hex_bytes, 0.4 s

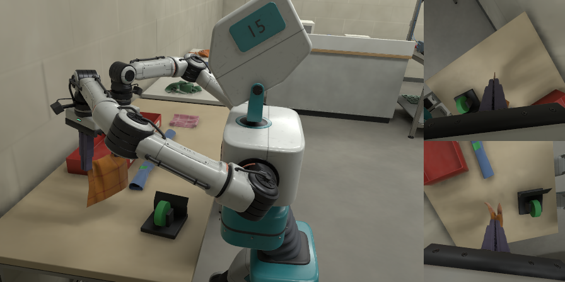R -282 534 1040, -11 99 -8, 82 5 -57, 2. L -348 534 944, -8 100 -3, -82 -5 57, 2. Base. Camera 770, 2 42 91, 100 -5 0

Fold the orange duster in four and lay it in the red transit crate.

87D7F06C182A7C4556FFF74D6DD6B87A6835566FFF800800800
